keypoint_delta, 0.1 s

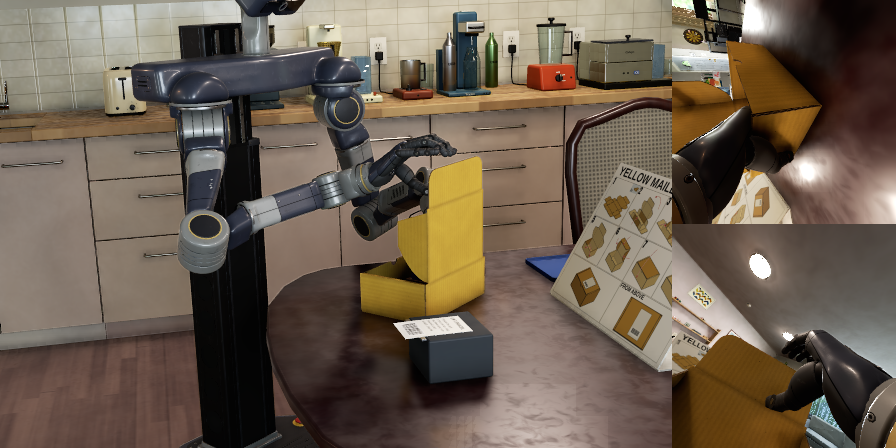R 190 338 1746, 86 31 -41, 27 -95 -14, 73, tips 14 3 125, 21 90 126, 4 90 125, -13 91 121, -28 93 108. L 237 594 1874, 57 74 -35, 63 -12 77, 4, tips 14 -36 124, 20 -55 126, 4 -55 125, -13 -53 122, -28 -52 109. Base. Camera 1368, -1 24 97, 100 4 0

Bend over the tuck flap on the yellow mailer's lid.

R501500500502495500499503501t500500500i500500500m500500500r500500500l500499500 L502506501496501495502500502t504475490i500513495m500505498r500504498l500500500 B500500500
